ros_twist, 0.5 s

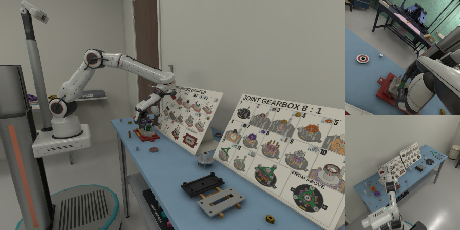R 464 -335 47, -3 0 -100, -100 0 3, 9, tips 25 43 154, 25 83 156, 9 64 89, -14 61 79, -31 59 72. Base. Camera 160 -1260 387, 43 86 -26, 89 -45 -1

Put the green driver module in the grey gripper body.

twist: {linear: {x: 0.001, y: 0.001, z: -0.020}, angular: {x: 0.00, y: 0.00, z: 0.00}}
gripper: {position: 0.000}
thumb: {thumb_x: 0.000, thumb_y: 0.000, thumb_z: 0.000}
index: {index_x: 0.000, index_y: 0.000, index_z: 0.000}
middle: {middle_x: 0.000, middle_y: 0.000, middle_z: 0.000}
ring: {ring_x: 0.000, ring_y: 0.000, ring_z: 0.000}
little: {little_x: 0.000, little_y: 0.000, little_z: 0.000}
cmd_vel: {linear: {x: 0.000, y: 0.000}, angular: {z: 0.000}}
